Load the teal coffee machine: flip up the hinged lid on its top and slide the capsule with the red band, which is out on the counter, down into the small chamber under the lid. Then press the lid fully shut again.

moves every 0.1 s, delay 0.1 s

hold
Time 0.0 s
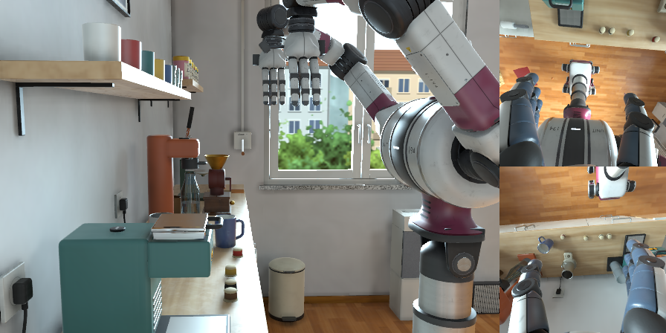C507 R515491586500600500504500400126t500425645i523574647m500574647r477574647e579459625 L528492509500600500496500600126t500576645i523426647m500426647r477426647e560454439

Ri500503499r500503499
Ri500511495r500511495
Ri500517491r500517491
Ri500520489r500520489
hold
Ri500513491r500513491
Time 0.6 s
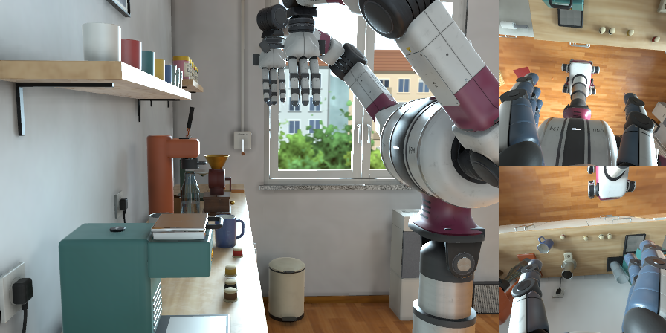C507 R516491586500600500504500400126t500425645i523592638m500574647r477592638e579459625 L528492509500600500496500600126t500576645i523426647m500426647r477426647e560454439

Ri500507494r500507494
hold
Rt500501500i500504496m500499500r500504496 Lt500499500i500501500m500501500r500501500
R499507503500500501500t500509500m500491500 L499504499498503502500t500491500i500509500m500509500r500509500
R498519508500499502500t500512500m500488500 L496511496495507505500t500488500i500512500m500512500r500512500
R498533515500499504500t500511500m500489500 L493518494491512508500t500489500i500511500m500511500r500511500
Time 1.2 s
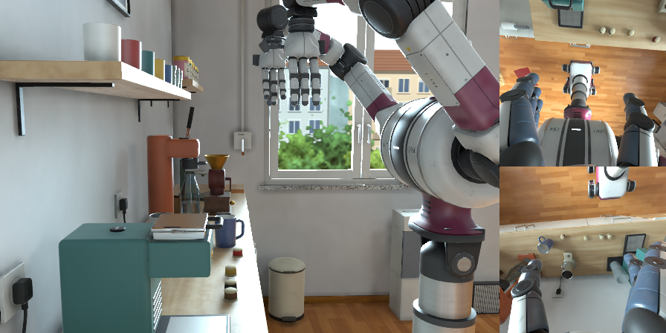C507 R515492586499600500504500400126t500426645i523599632m500571647r477599632e579460626 L528493509499600499497501600126t500574645i523428647m500428647r477428647e560454439

R497545521499499506500t500509499m500490499 L491525492488517511500t500491500i500511500m500511500r500511500
R496551524499499508500t500508499m500489499 L491529491487519512500t500493500i500511500m500511500r500511500
R496553524499498508500t500507500m500489500e510540532 L490529489486520513500t500494500i500511500m500511500r500511500
R496553523499498508500t500506500m500488500e507549532 L490529488486520513500t500494500i500511500m500511500r500511500
R495553523499499507500t500507500m500487500e508549528 L490529488486520513500t500493500i500511500m500511500r500511500
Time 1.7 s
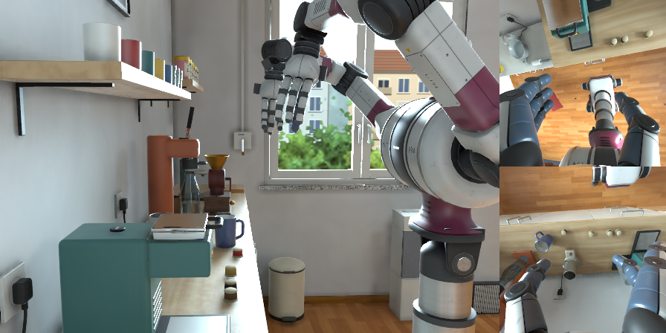C507 R513515596489599499506499400094t500441645i523599633m500553646r477599633e584475640 L523506504477596482525524594096t500560646i523447647m500447647r477447647e559455438

R495552523500499507500t500508500m500488500 L489530489486519513500t500492499i500511500m500511500r500511500
R496552523500498508500t500509500m500490500 L489530489486519513500t500491499i500512500m500512500r500512500
R497552523500498508500t500509500m500495500 L489529488487520513500t500490500i500512500m500512500r500512500
R496553523499499508500t500509500m500496500 L488529488487520513500t500490500i500512500m500512500r500512500
R495553523499499507500t500509500m500498500 L487529488486520513500t500490500i500505500m500505500r500505500
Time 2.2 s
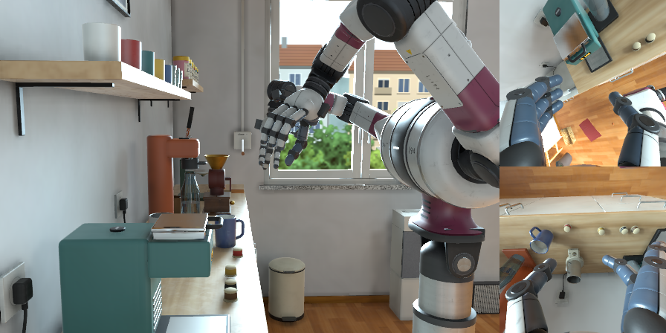C507 R511540607477597497509499400072t500449645i523599633m500539647r477599633e591499652 L517520498450582473544551574073t500551645i523461647m500461647r477461647e558456437

R495553523500499507500t500509500 L487529489486520513500t500490500i500506500m500506500r500506500
R495553522500499508500t500502499i500504497m500493499r500504497 L487529488486520513500t500489500
R494554521500499508500t500512498i500501499m500477495r500501499 L486529487486519513500t500488500
R492554520500499508500t500502500i500504497m500497500r500504497 L486529488487519513500t500496499i500503499m500503499r500503499
R490554518500498508500t500503500m500506501 L485529488487520513500t500486497i500508498m500508498r500508498
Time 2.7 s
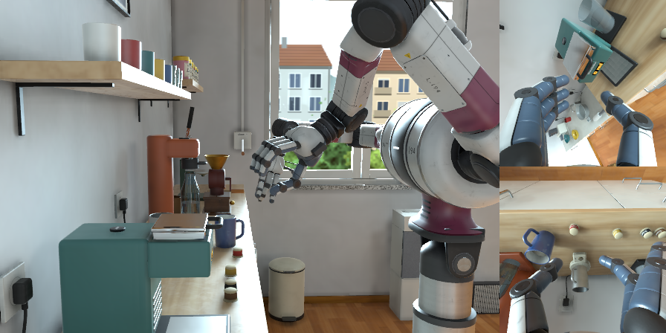C507 R507571620463593495511499401053t500460645i523600631m500530646r477600631e601521656 L509536491421558479549580535047t500536645i523471647m500471647r477471647e555458437

R488550513500499506500 L487526489487519512500t500497500i500501500m500501500r500501500e486515501
R486543506500500503500 L489523490489516510500t500489498i500504499m500504499r500504499
R486533502i500502498r500502498 L489520491493511507500t500501501i500496501m500496501r500496501
R488524500500500501500 L490517492496506504500
R492514500 L494512495
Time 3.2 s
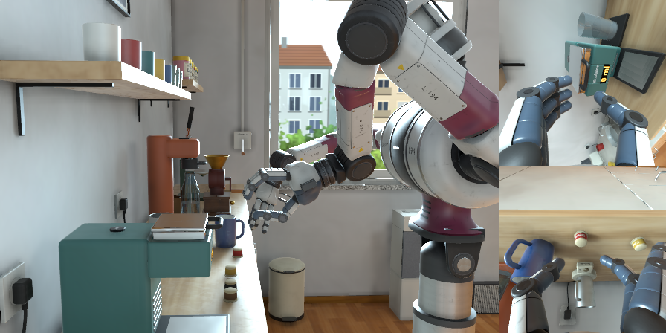C507 R501596625456589494513500401055t500462645i523601631m500535647r477601631e597518656 L502549486408539495539592504033t500526644i523475646m500475646r477475646e549465438

R496505500 L498505498
hold
hold
hold
R496506500t500505500i500502498m500495500r500502498 L492503500t500495500i500505500m500505500r500505500
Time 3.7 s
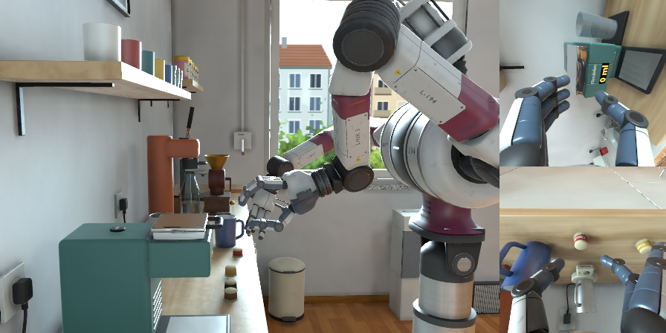C507 R499599625455589494513500401055t500462645i523601631m500535647r477601631e592514655 L500552485407537496537593501040t500529645i523472647m500472647r477472647e547468438

R493513501 L483507501
R490518501m500495500 L476510501i500505500m500505500r500505500
R489520501t500503500i500502498m500495499r500501499 L475510501t500495500i500505500m500505500r500505500
R489521500t500511498i500499500m500484496r500499500 L478508500t500497500i500502500m500502500r500502500
R490521499t500503499i500502498m500495499r500502498 L482507499t500487496i500507498m500507498r500507498
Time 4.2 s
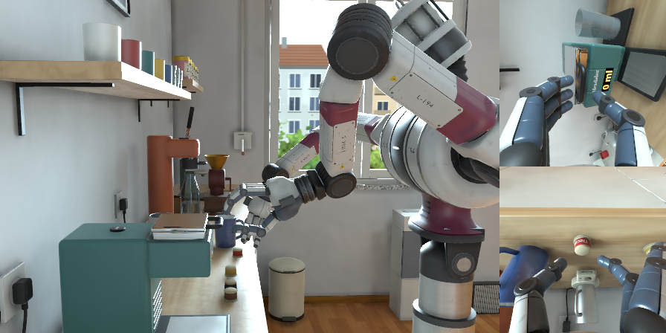C507 R495607626455589494513500401045t500467645i523600631m500529646r477600631e583510652 L490556485407538496537593501028t500524645i523478647m500478647r477478647e545471439

R491518499t500500501i500504496m500503501r500504496 L487505499t500496499i500502499m500502499r500502499
R493514499t500497501i500503498r500503498 L492503500t500488496i500507498m500507498r500507498
R495509499i500503498r500503498 L497502500t500500501i500500501m500500501r500500501
R497506499i500504497r500504496 Lt500494499i500503500m500503500r500503500
Rt500499500i500502498r500502498 L500500500t500506502i500498501m500498501r500498501
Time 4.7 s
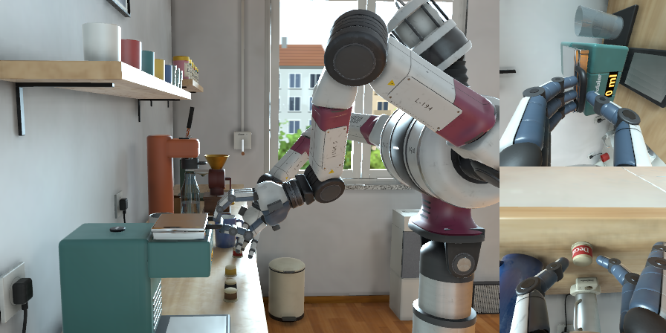C507 R491615625455589494513500401043t500469645i523601631m500529647r477601631e573509648 L485558485407537496537593501014t500515643i523483646m500483646r477483646e543473439

R500501500r500503498 Lt500506502
Rr500503497 Li500498501m500498501r500498501
Rr500502498
hold
Rt500505500m500495500 Lt500496500i500505500m500505500r500505500
hold
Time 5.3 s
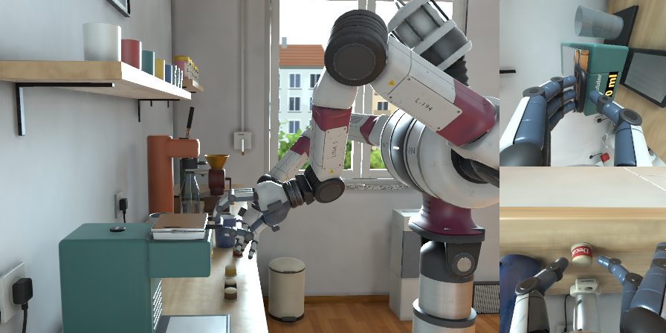C507 R491616625455589494513500401044t500469645i523602629m500530647r477602629e572510647 L485558485407537496537593502021t500520645i523481647m500481647r477481647e543473439

Rm500495500 Lt500495500i500505500m500505500r500505500
Rt500505500m500495500 Lt500495500i500505500m500505500r500505500
Rt500505500m500495500 Lt500496500i500505500m500505500r500505500
Rt500505500m500495500 Lt500495500i500505500m500505500r500505500
Rt500505500m500495500 Lt500495500i500501500m500501500r500506500
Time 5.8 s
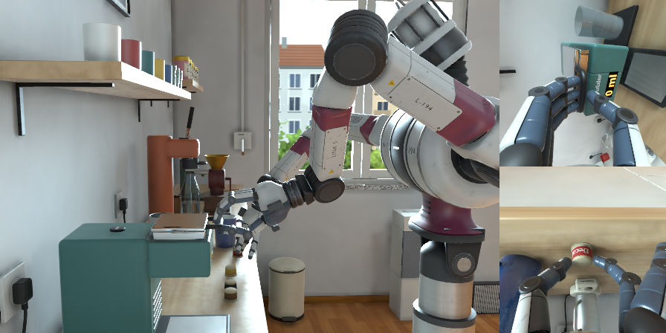C507 R491616625455589494513500401031t500475645i523602629m500523647r477602629e572510647 L485558485407537496537593502009t500514645i523488647m500488647r477488647e543473439

Rt500502499m500496499 Lt500499499i500502499m500502499r500501499
Rt500505498i500496503m500491497r500496503 Lt500496498i500503498m500503498r500503498
Rt500508497i500494505m500486495r500494505 Lt500493496i500506497m500505497r500504497
R500496500i500494505m500487495r500494505 L500497500500501499500m500505498r500505498
R500488500t500509498i500494505m500487496r500494505 L501491500500501498500t500493497i500505498
R500478500i500494505r500494505 L500483500500501497500
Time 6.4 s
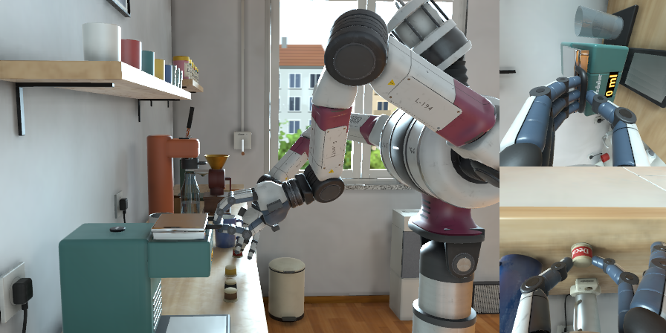C507 R490615625455589494513500401027t500477645i523598633m500521646r477598633e572510647 L485558485408538497538592501006t500513644i523489646m500489646r477490646e543473438

R500469500i500493505r500493505 L498477500500500496500e514483488
R500458500i500493504r500493504 L496473500501500495500e518480487
R500447498500499500500i500494504r500493504 L493470500501500494500e520478488
R499441492500497500500i500493504r500493504 L489468500500500494500e521479490
R497442482500494500500t500508497i500493504r500493504 L487469500500500494500
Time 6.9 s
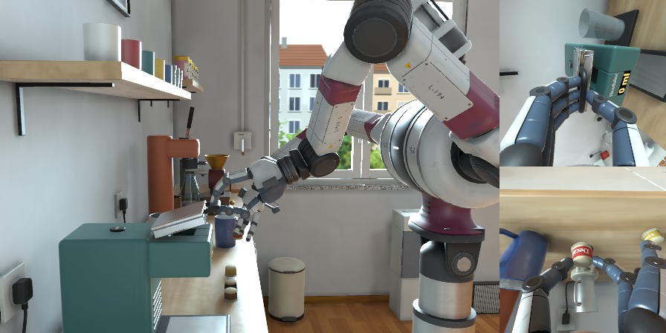C507 R490596625455589494513500401026t500477645i523588640m500521646r477588640e582506651 L483546485411545497545589502006t500512644i523489646m500489647r477490647e551463433

R494448470500492499500i500495503r500493504 L484472499500500494500
R492455459501492499500i500496502r500494503 L481473499500500494500
R491463451501492500500 L478475499500500494500
R491470446500492500500 L476477500501500494500
R490476443499491500500 L474480500501501494500
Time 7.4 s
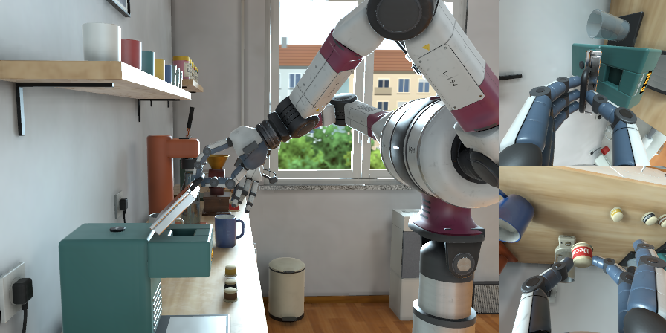C507 R487570608456589489526501403026t500477645i523581644m500521646r477579645e581495648 L474532485417555497555583502006t500512644i523489646m500489647r477490647e559456431

R490479441499491500500i500498501r500499500 L473482499500501494500
R490480441499491500500 L472485499500500494500
R490480441499491500500 L470488500500500494500
R490480441500491500500 L471491500500500494500
R490480441500491500500 L474494500500500495500
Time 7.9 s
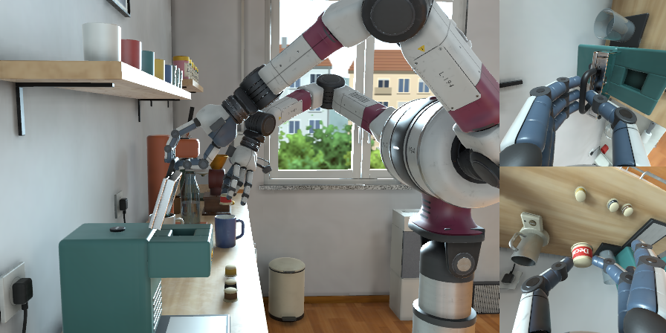C507 R482559576459589482541500409026t500477645i523579645m500521646r477578645e565481634 L459524484424565498565576502005t500512644i523489646m500490647r477490647e557458434

R491482446499492500500 L478496500500500497500
R492484453499493500500 L483498500500500498500
R494487463499494500500 L489498500500500499500
R495490472499496500500
R497494483499497500500 L500499501500500500500
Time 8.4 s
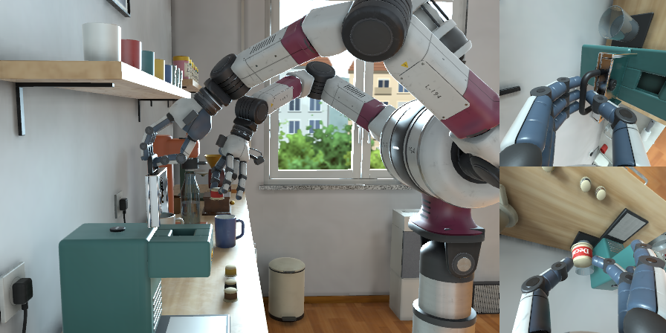C507 R478550549462589477553500415026t500477645i523579645m500521646r477578645e553474617 L448523484429570498570571503005t500512644i523490646m500490646r477490647e550464436

R499497493
hold
hold
R501500500 Li500503499r500504498
hold
Lt500497499i500501500m500502499r500502499
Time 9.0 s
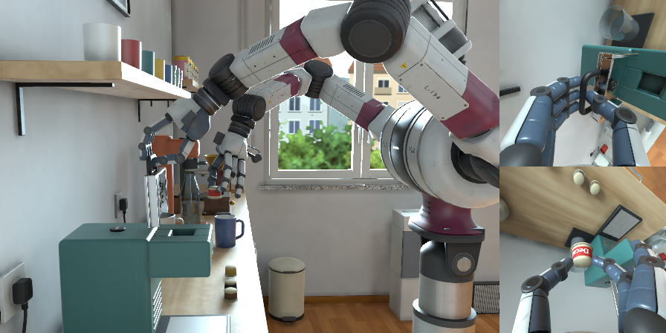C507 R477548545463589475555500416026t500477645i523579645m500521646r477578645e551474614 L448523484429570498570571503005t500512644i523490646m500490646r477490647e550464436

L501498501t500501500i500501500m500501500r500500501
L502497501t500502500i500499500m500498500r500498500
L503497500t500503500i500497500m500497500r500497500
R500499493 L507494500t500503500i500495500m500496500r500496500
R499499480500498501500 L513488500t500507500i500491500m500491500r500491500
R499499464500496501500 L522483491t500506500
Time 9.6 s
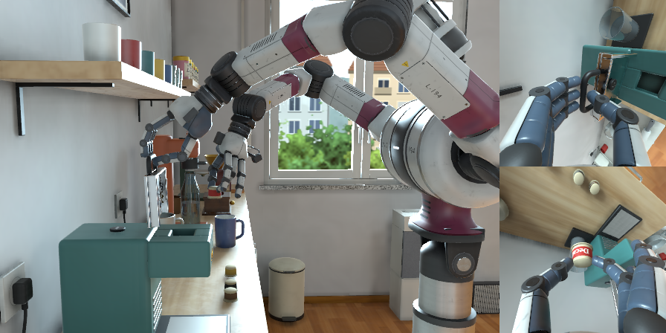C507 R477548544462589475555500416026t500477645i523579645m500521646r477578645e551473614 L450521484429570498570571503011t500516645i523488646m500488646r477488647e551463436

R498498451500495500500 L530482475
R498498442500494500500 L532487460
R497498439500493500500 L529495450
R494500440500493500500 L524500449i500499500
R490501441500494501500 L520502455
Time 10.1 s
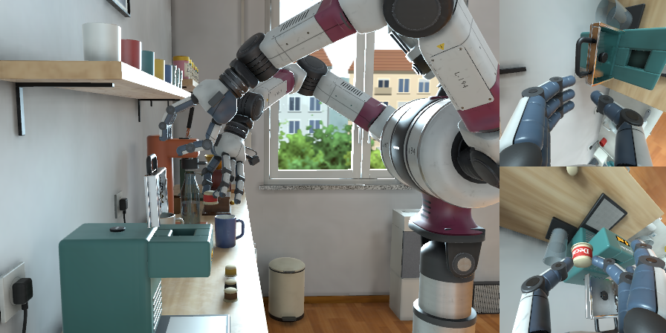C507 R476547522464589472562500421026t500477645i523579645m500521646r477578645e542472595 L462514473428570498570572502024t500522645i523480646m500480647r477480647e564456420

R488502446499494501500 L516502464
R485504453499494501500 L512502473
R485504463499496501500 L507501484
R487504472500497501500 L503501493
R490503481500498501500
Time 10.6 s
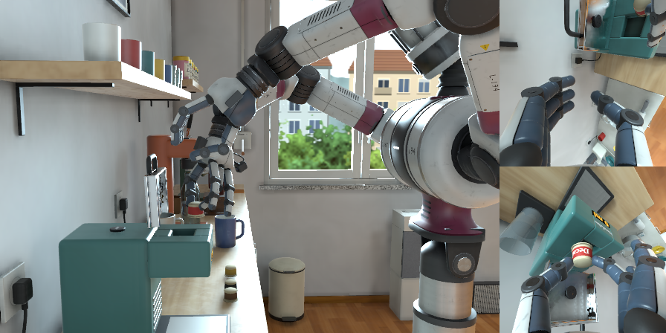C507 R470549491468589469570500429026t500477645i523579645m500521646r477578645e534480573 L472515453429570498570571503025t500522645i523480647m500480647r477480647e574458405

R493502487499498500500
R496500493
hold
R500500500500500501500
R500500500
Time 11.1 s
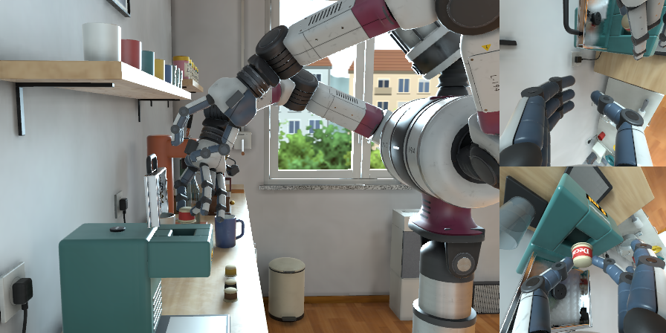C507 R466549485469589467572500431026t500477645i523579645m500521646r477578645e532484566 L472515452429570498570571503025t500522645i523480647m500480647r477480647e574458405

hold
hold
R498504501
R496507501
R495510501
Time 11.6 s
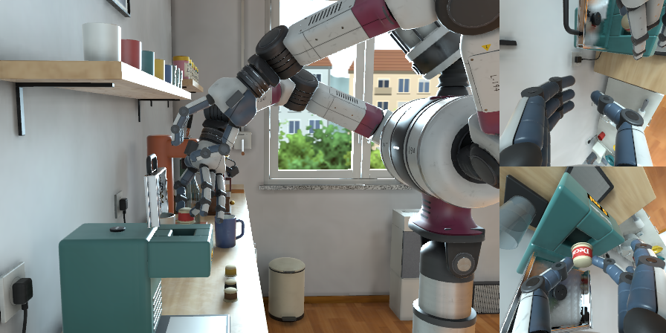C507 R466550485468589467572500431026t500477645i523579645m500521646r477578645e532484566 L472515452429570498570571503025t500522645i523480647m500480647r477480647e574458405

R495511501
R497512501
R498512501
R499511500
R500509500
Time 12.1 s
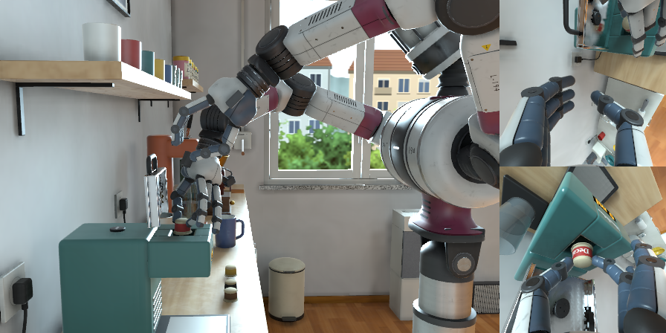C507 R464556486468589467572500431026t500477645i523579645m500521646r477578645e530487566 L472515452429570498570571503025t500522645i523480647m500480647r477480647e574458405

R500507500
R500506500
R500505500
R500503500
hold
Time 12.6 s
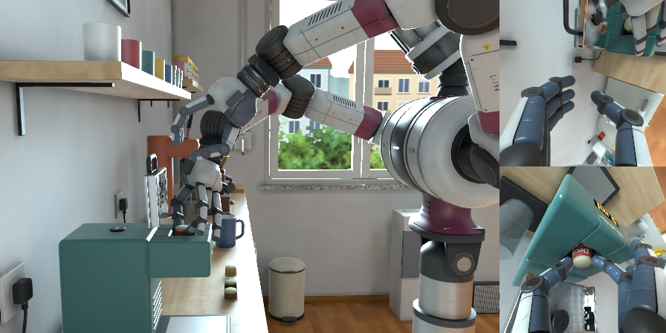C507 R464560486468589467572500431026t500477645i523579645m500521646r477578645e530489566 L472515452429570498570571503025t500522645i523480647m500480647r477480647e574458405

hold
Rt500504499m500493498 L499500502
Rt500501500m500499500 L498500503
Rt500498500m500501500 L498500503
Rt500497500m500502500 L499500503
Rt500495500m500503500 L499499503
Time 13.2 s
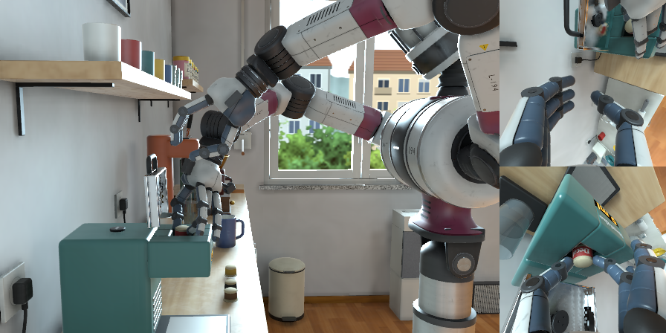C507 R464560486468589467572501431029t500477645i523579645m500523647r477578645e530489566 L471515453429570498570571503025t500522645i523480647m500480647r477480647e574458406

R500499500 L498499504
R502491500t500495500m500503499 L497500508
R504481503t500495500m500502499 L495500513
R508470514t500498501i500509495m500501500r500509495 L493498521
R512466527i500514492r500516491 L490497527
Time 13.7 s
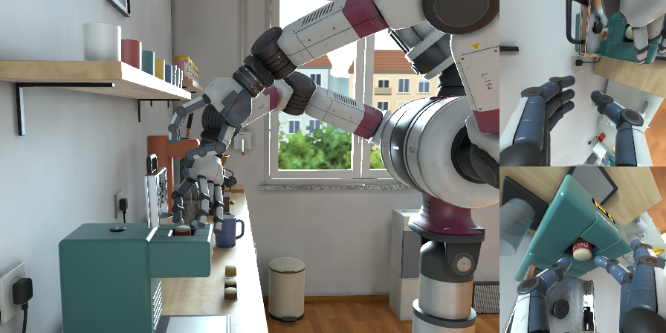C507 R465555487468589468572501431037t500472644i523579645m500526646r477578645e531487567 L470514457429570498570571503025t500522645i523480647m500480647r477480647e572457408

R513474543i500517489r500517490 L486497536
R512488554i500515489r500512492 L483497542
R510496560i500511492r500509493 L479500544
R510498560i500507494r500507495 L477503541
R511499560i500504497r500506495 L477509529
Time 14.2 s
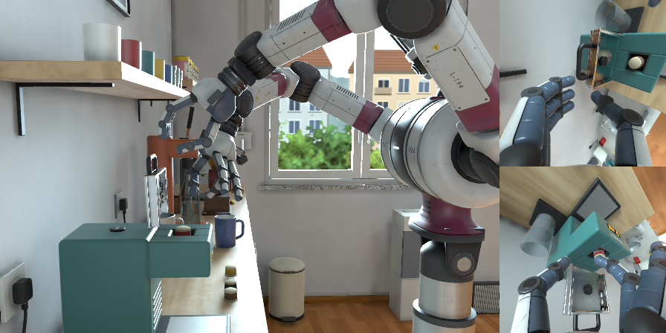C507 R471545512467589467572501431037t500472645i523600632m500527647r477597633e537477589 L461513477429571497571571503025t500522645i523479647m500480647r477480647e561456425

R511499559 L477515516500500501500
R509499552i500501499r500502498 L480516506
R507499544 L484514501
R506500533 L489510499
R505500524i500503497 L493507499
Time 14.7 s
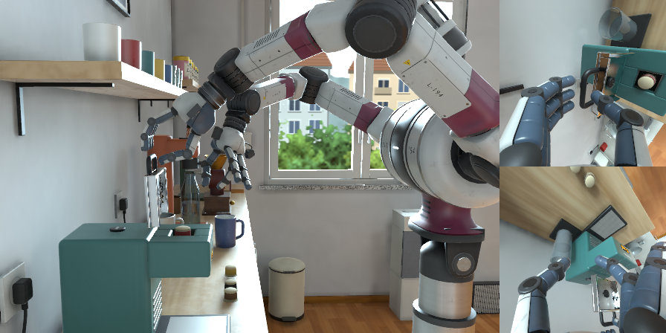C507 R476544539468589467572501431037t500472645i523600632m500527647r477603629e548478613 L450520484429571497570571503025t500522645i523479647m500480647r477480647e552463435

R503500513i500504496 L497504499
R500500505500500499500i500504496
hold
hold
hold
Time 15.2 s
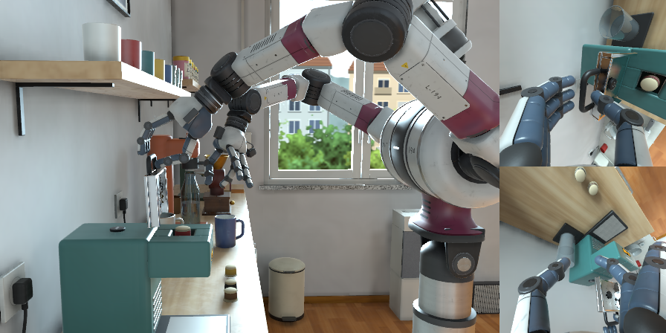C507 R477544543469589467572500431037t500472645i523599632m500527647r477603629e550480619 L449522484429570497570571503025t500522645i523479647m500480647r477480647e550464435

L500500500t500496500i500505500m500505500r500506500
L499501500
Lt500496500i500505500m500505500
Lt500496500i500505500m500505500r500506499
L500501500t500496500i500505500m500505500r500506499
Lt500496500i500505500m500505500r500506500
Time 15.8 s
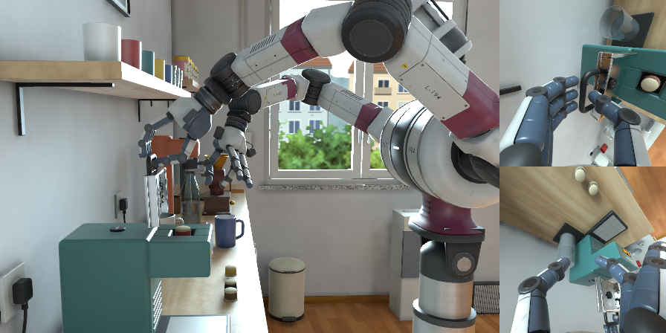C507 R477544543469589467572500431037t500472645i523599632m500527647r477603629e550480618 L449522484429570497570571503014t500517645i523485647m500486647r477487647e550464436

L500502500t500496500i500505500m500505500r500505500
Lt500496500i500505500m500505500r500499500
L505501500500500501500t500496501i500505500m500501500
L510501501500500502500t500499500i500501499m500501499r500502499
L517501501500500503500t500497498i500502498m500503498r500505499
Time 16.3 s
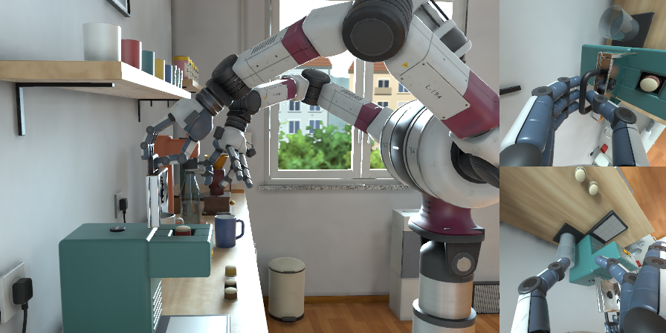C507 R477544543469589467572500431037t500472645i523599632m500527647r477603629e550480618 L450523484428569497569572503006t500513645i523490648m500489647r477488647e551464435

R501500500 L522502501500500504500t500494497i500504498m500505498r500507499
L526505501500500505500t500493496i500505498m500505498r500506498
L529507501500499506500t500492497r500504499
L531510501499500506500m500504499
L530513501499500506500t500492497
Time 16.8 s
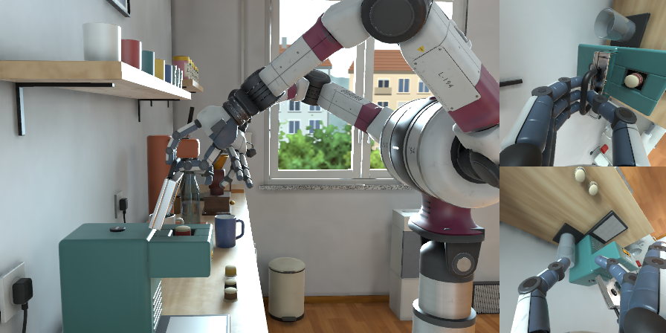C507 R477545543469589467572500431037t500472645i523599632m500527647r477603629e550479618 L463525484422562497562578503004t500513645i523492646m500492646r477492646e558457434

L528516501500500506500i500503499
L527518501500500506500m500503499
L526520501500500506500
L524522501500499506500
L521524501500499506500
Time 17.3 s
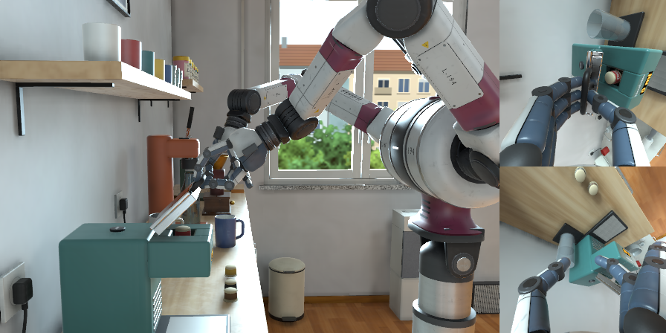C507 R477545543469589467572500431037t500472645i523599632m500527647r477603629e550479618 L476535485415553497553585502004t500513645i523492646m500492646r477492646e560455433

L519526501499500506500
L517529501499500506500
L514530501500500505500
L511528500500500505500
L508525500499500505500
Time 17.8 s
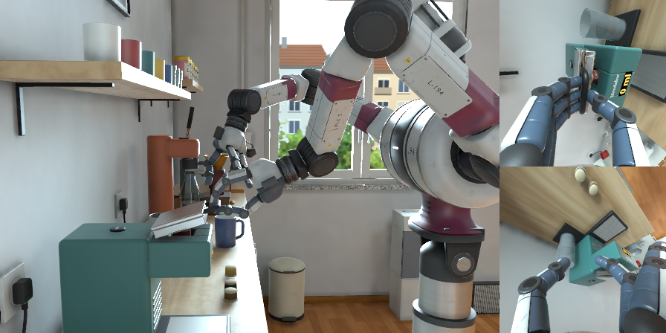C507 R477545543469589467572500431037t500472645i523599632m500527647r477603629e550479618 L483548485410544497544590502005t500513645i523491646m500491646r477492647e551462437

L506521500499499504500
L504517500
L503512500500500502500
L503509500
L502507500499500501500
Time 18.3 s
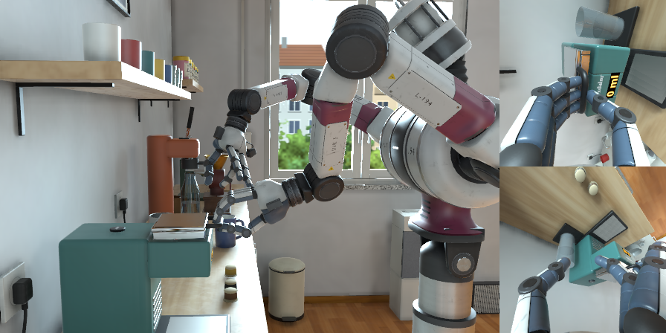C507 R477545543469589467572500431037t500472645i523599632m500527647r477603629e550479618 L485558485407537497537593502005t500513645i523490647m500491647r477491647e544470442

L502506500r500506497
hold
L501505500t500494497i500508498m500507498r500508497
hold
hold
hold
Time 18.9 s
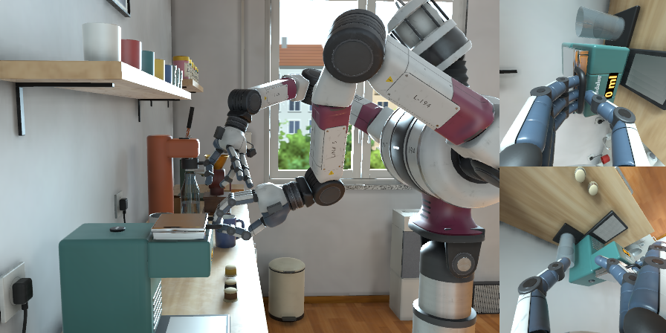C507 R477545543469589467572500431037t500472645i523599632m500527647r477603629e550479618 L485559485407536497536593502005t500510644i523488648m500488648r477489648e543472443

L503503500t500498499i500504498m500504498r500505498e498503498
Lt500501500i500500499m500500499r500501500
L504503500t500502500i500498500m500498500r500499500
L507501500t500503500i500498500m500498500r500498500
L514496500t500504500i500498499m500498499r500497499
L523491500t500509501i500494499m500494499r500494499
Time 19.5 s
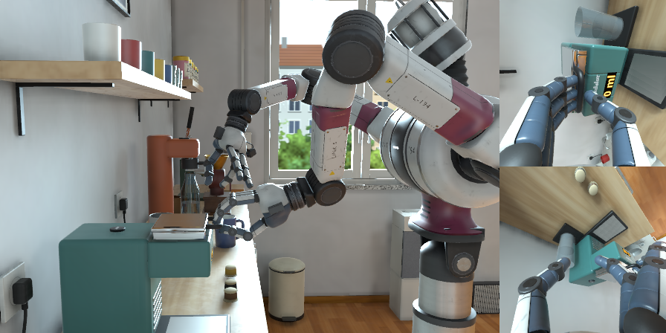C507 R477545543469589467572500431037t500472645i523599632m500527647r477603629e550479618 L485559485407536497536593502009t500511644i523485648m500485648r477486649e543472442

L530481500t500517501i500486498m500485498r500485498
L532472501t500523501i500480499m500480499r500480499
L526469501t500518500i500484499r500484499
L518470500t500512500i500491500m500491500
L511475500e518483491
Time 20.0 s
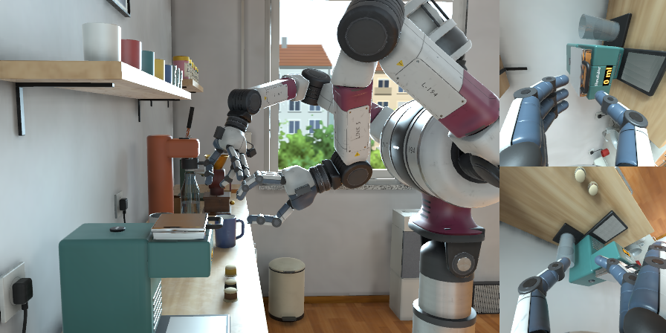C507 R477544543469589467572500431037t500472645i523599632m500527647r477603629e550479618 L499550486407537497537593501041t500529645i523470647m500470647r477470647e551462441

L506481500r500499500
L503490500
hold
hold
hold
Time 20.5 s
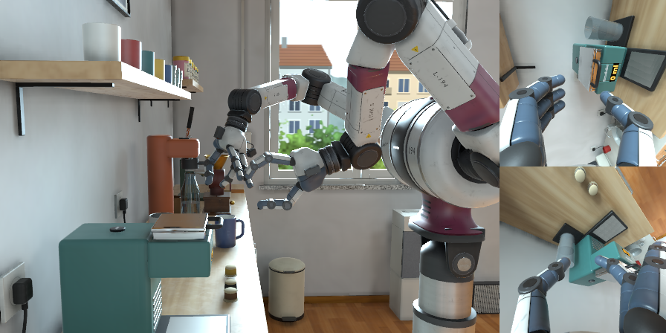C507 R477544543469589467572500431037t500472645i523599632m500527647r477603629e550479618 L504540486407537496537593501055t500537645i523465647m500465647r477464647e557456438

hold
hold
hold
hold
hold
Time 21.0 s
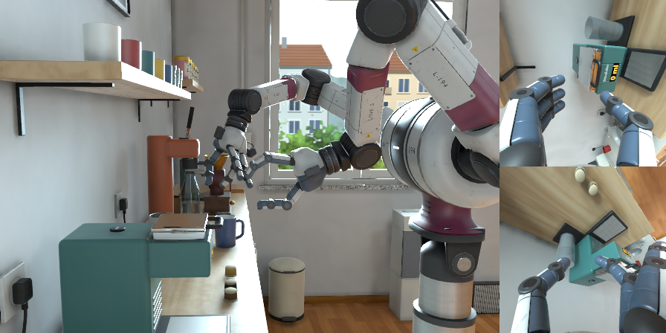C507 R477544543469589467572500431037t500472645i523599632m500527647r477603629e550479618 L504540486407537496537593501055t500537645i523465647m500465647r477464647e557456438

hold
hold
hold
hold
hold
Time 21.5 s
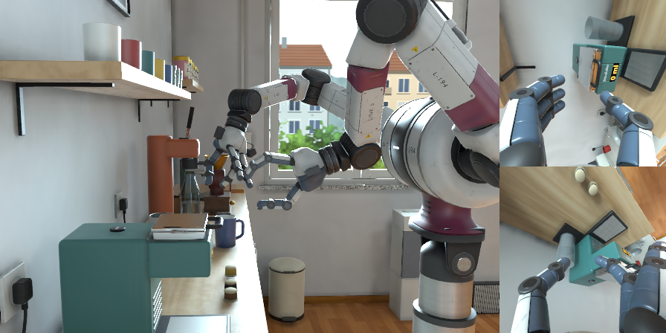C507 R477544543469589467572500431037t500472645i523599632m500527647r477603629e550479618 L504540486407537496537593501055t500537645i523465647m500465647r477464647e557456438

done
